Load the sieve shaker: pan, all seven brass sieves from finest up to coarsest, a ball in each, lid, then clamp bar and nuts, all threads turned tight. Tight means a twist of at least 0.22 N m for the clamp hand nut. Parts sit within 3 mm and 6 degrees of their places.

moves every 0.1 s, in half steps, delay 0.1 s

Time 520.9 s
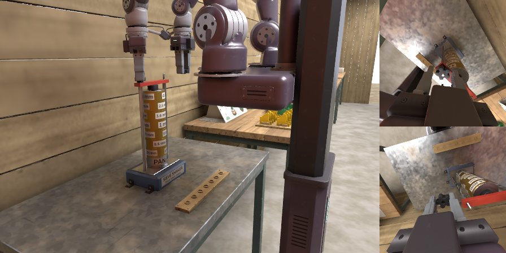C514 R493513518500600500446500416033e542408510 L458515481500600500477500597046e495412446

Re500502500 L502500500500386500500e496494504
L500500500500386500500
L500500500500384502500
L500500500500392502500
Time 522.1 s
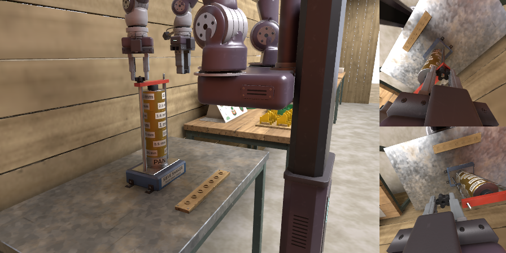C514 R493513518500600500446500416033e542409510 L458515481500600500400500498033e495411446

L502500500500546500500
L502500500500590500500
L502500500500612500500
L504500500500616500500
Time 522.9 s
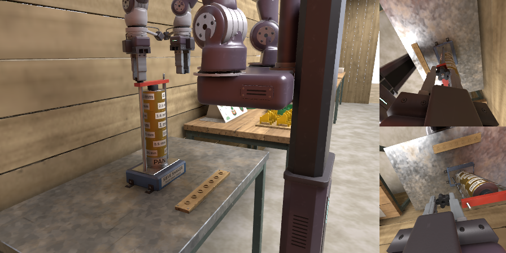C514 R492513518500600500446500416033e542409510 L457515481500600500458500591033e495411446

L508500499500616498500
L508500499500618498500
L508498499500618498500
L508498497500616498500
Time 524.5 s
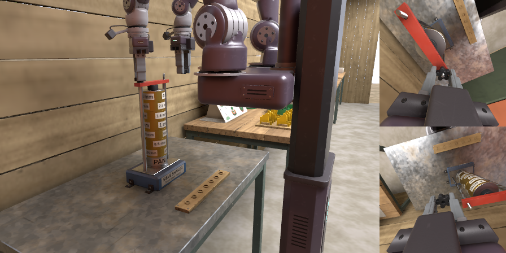C514 R493513519500600500446500416033e542409510 L458516482500600501522501402033e495412446

L501498494498570500500
L502498496498528500500
hold
hold
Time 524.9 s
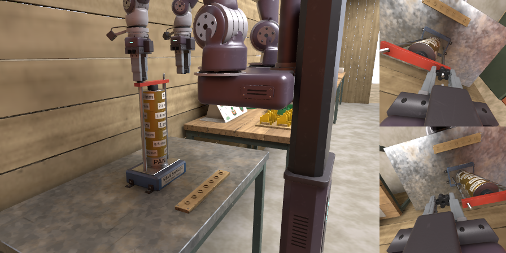C514 R493513519500600500446500416033e542409510 L458516481500600501471501404033e495412446

L502498496498500500513
hold
hold
hold
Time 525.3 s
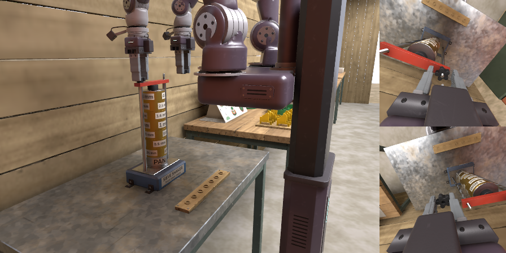C514 R493513518500600500446500416033e542409510 L458516481500600500471500404046e495412446

L500500500500476500500
L500500500500430500500
L500498498500398500500
L502498498498386500500
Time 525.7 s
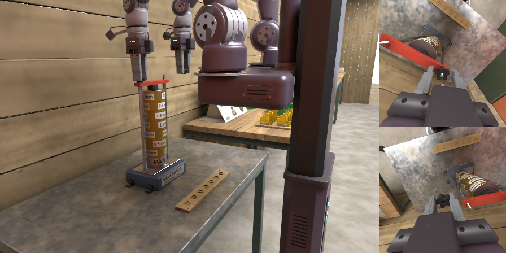C514 R493513518500600500446500416033e542409510 L458516481500600500492500400046e495412446

L502500500498384500500
L502500502500384500500
L500500500500384502500
L500498498500386502500
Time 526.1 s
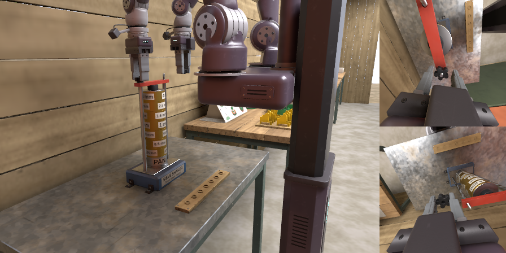C514 R493513518500600500446500416033e542409510 L458516481500600500569500427046e495412446

L502498500500386500500
L502500500500384500500
L500500500498384500500
L500500500498384500500
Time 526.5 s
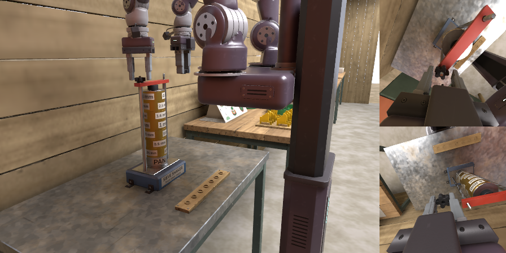C514 R493513518500600500446500416033e542409510 L458515481500600500600500502046e495412446

L500500500500384500500
L502500500500386500500
L502498500500386502500
L502498500500384502500
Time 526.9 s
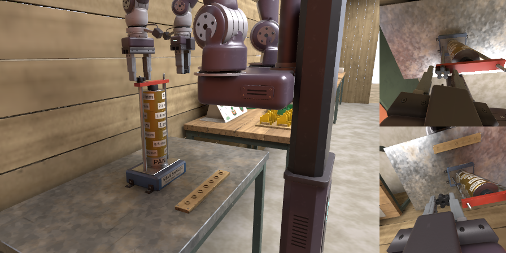C514 R493513518500600500446500416033e542409510 L458516481500600500566500575046e495412446

L500498498500384500500
L500500498500384500500
L500500500500384500500
L502500500500384500500
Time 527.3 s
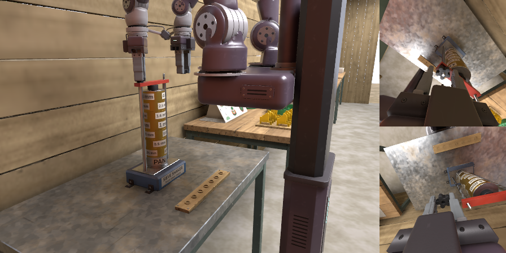C514 R493513518500600500446500416033e542409510 L458515481500600500488500599046e495412446

L502500500500384502500
L502500500500386502500
L502498500500386500500
L500498500500384500500
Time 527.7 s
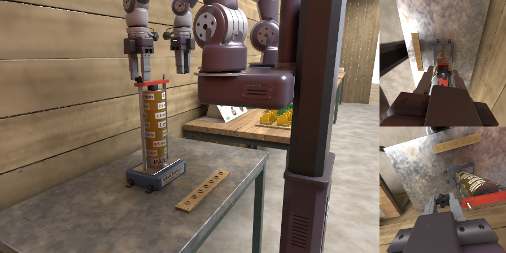C514 R493513518500600500446500416033e542409510 L458516481500600500418500557046e495412446

L500500500500410500500
L502500500500454500500
hold
hold
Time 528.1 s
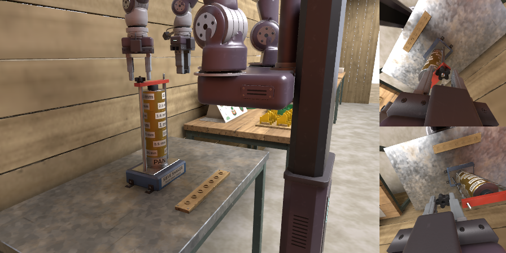C514 R493513518500600500446500416033e542409510 L458515481500600500400500499046e495412446

L500500498500502500476
hold
hold
L502500500
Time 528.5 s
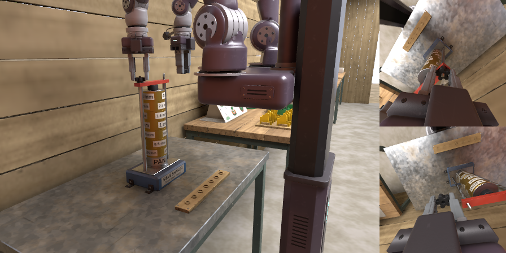C514 R493513518500600500446500416033e542409510 L458515481500600500400500499033e495412446

L502500500500524500500
L502500500500568500500
L502500500500602500500
L502500500500614500500
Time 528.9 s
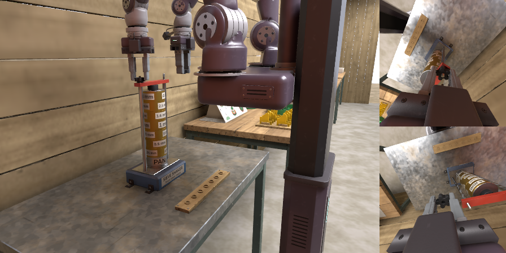C514 R492513518500600500446500416033e542409510 L458515481500600500402500520033e495412446

L504500502500616500500
L504500502500616500500
L506500501500616500500
L506500499500618498500
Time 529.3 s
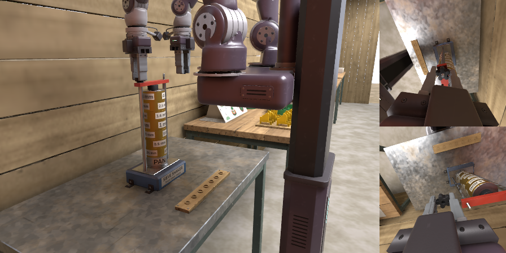C514 R492513518500600500446500416033e542409510 L457515481500600500449500586033e495412446

L506500499500618498500
L508500499500616498500
L508498499500616498500
L508498497500616498500
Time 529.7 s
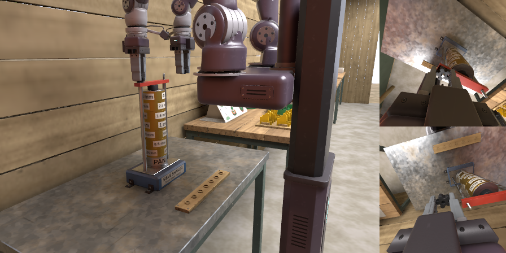C514 R492513518500600500446500416033e542409510 L457516481499600500530500595033e495412446

L508498497500616498500
L508498497500616498500
L508498495500616498500
L508498495498616498500
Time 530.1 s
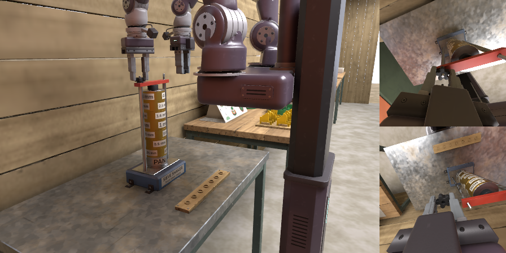C514 R492513519500600500446500416033e542409510 L457516482499600501591501542033e495412446

L508498495498616498500
L507498493498616498500
L505498493498616498500
L505498493498616498500
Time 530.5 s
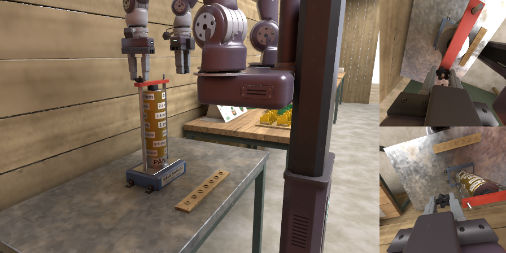C514 R492513519500600500446500416033e542409510 L457516482499600501592501460033e495412446

L505498493498616498500
L503498494498616498500
L503498494498616498500
L501498494498616500500
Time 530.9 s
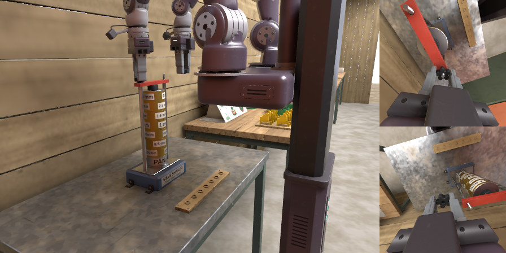C514 R493513519500600500446500416033e542409510 L458516482500600501532501405033e495412446

L501498494498592500500
L501498494498550500500
L500498496
hold
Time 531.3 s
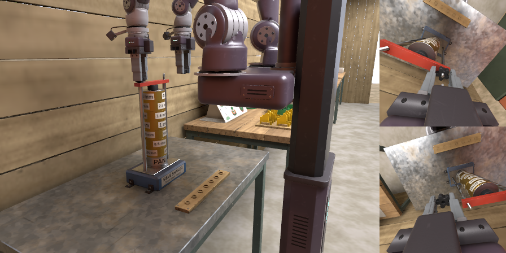C514 R493513519500600500446500416033e542409510 L458516481500600500473500404034e495412446

hold
L502498496500502500512
hold
hold
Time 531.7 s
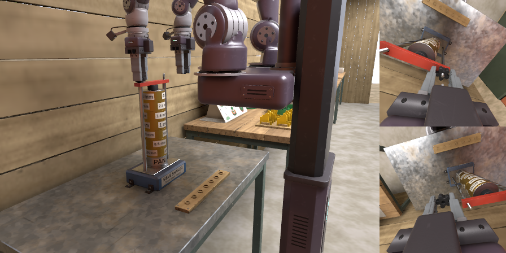C514 R493513519500600500446500416033e542409510 L458516481500600500471500404045e495412446

hold
R493494493500498500500 L500482500500496500500
R480482478500492500500 L500452502500486500500
R468478463500488500500 L494438484500474500500
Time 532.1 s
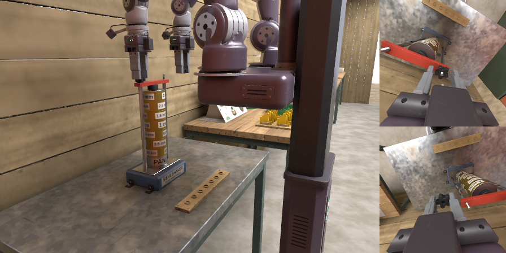C514 R491512517500600500447500415033e542409510 L458513481500600500473500404046e496412445

R459484450500490500500 L485448455500468500500
R457492450 L477470436500464500500
R464496461 L473492432498462500500
R480500478 L476506438498462500540
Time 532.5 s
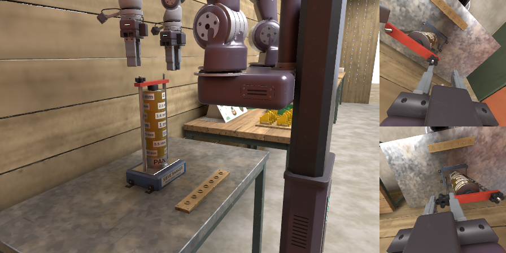C514 R483509508500600501452501412033e538410507 L454504472500600501496501400046e500408438

R493500493 L483510449498464500540
L487512455498464500540
L486512457498464500515
L486512459498464500500
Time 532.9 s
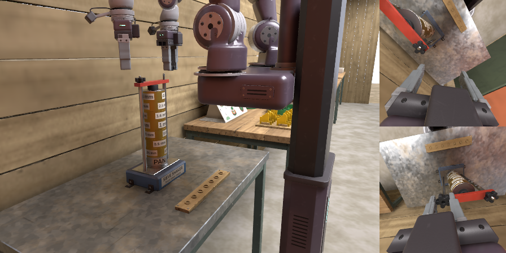C514 R481509506500600500452500412033e536410506 L450506461500600500523500403093e499408435

L486514459500462500500
L486514459500462500500
L486512459498464500500
L488510463498468502500
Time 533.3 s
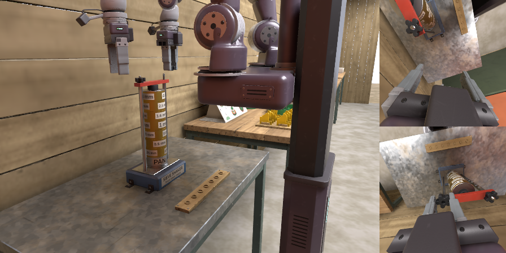C514 R481509506500600500452500412033e536410506 L447509452501600501548500412094e497408433

L491508471498476502500
L494504482498484500500
hold
hold
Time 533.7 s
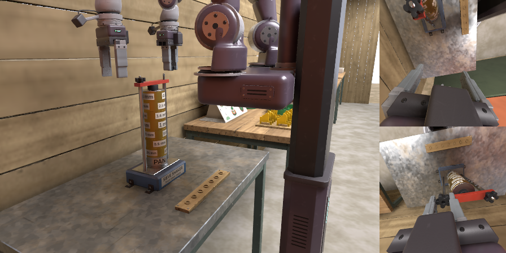C514 R481509506500600500452500412033e536410506 L445510447500600500562500421094e496409431

hold
hold
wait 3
L502500502
hold
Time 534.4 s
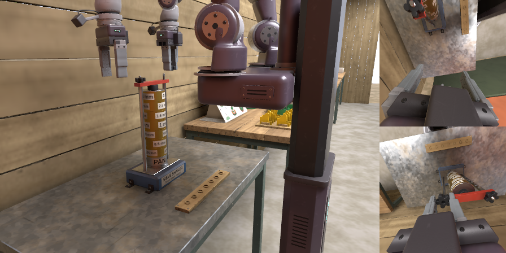C514 R481509506500600500452500412033e536410506 L445510447500600500562499421094e495409432

hold
hold
R487502509
R472506519
R466506522
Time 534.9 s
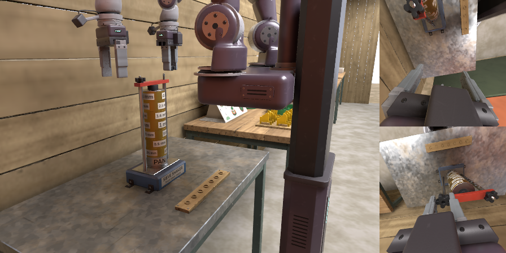C514 R480510507500600500452500412033e535411506 L445510447500600500562499421094e495409432

R472506517
R485502510
hold
R500498500
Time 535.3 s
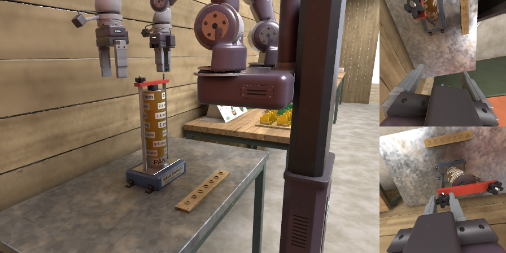C514 R474511510500600500452500412033e530413507 L445510448500600500562499421094e495409432

hold
R500500500
R500504500
R502506500
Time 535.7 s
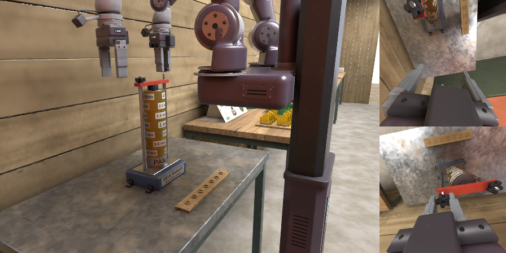C514 R474511510500600500452500412033e530413507 L445510447500600500562499421094e495409432

R502510500
R502514500
hold
R500508500 L500500500
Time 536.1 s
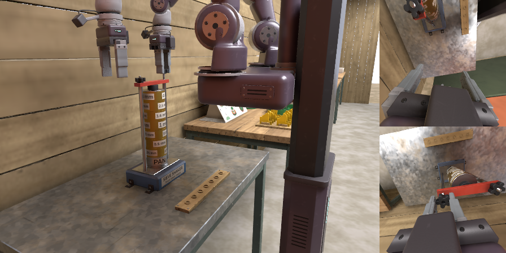C514 R474513510500600500452500412033e529413507 L445510447500600500562500421094e495409432

hold
hold
R500510498
R500518498
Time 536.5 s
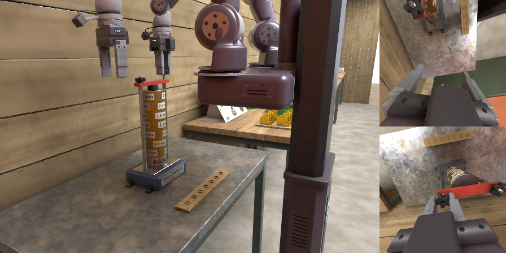C514 R474514510500600500452500412033e529414507 L445510447500600500562499421094e495409432

R500518498
R500512498500508500500
R500506496500546500500
R500504496500586500500
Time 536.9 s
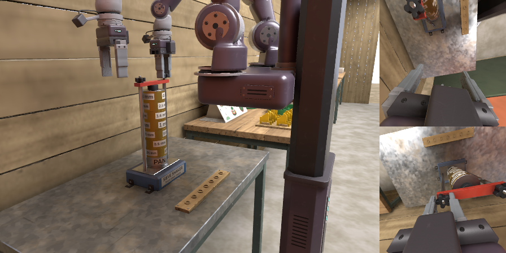C514 R475516510500600500447500415033e527415507 L445510448500600500562499421094e495409432

R500504496500610500500
R500504498502616500500
R498504498502616500500
R498504498502614500500
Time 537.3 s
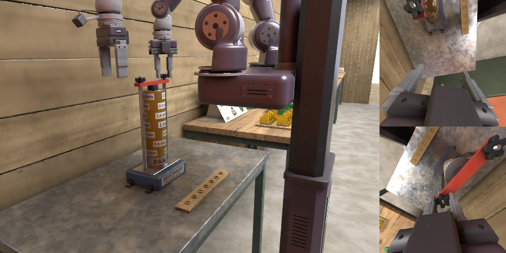C514 R475516510500600500403500476033e527415507 L445510448500600500562499421094e495409432

R498504498502614500500
R498504498502616500500
R498504498502616500500
R498504500502616500500
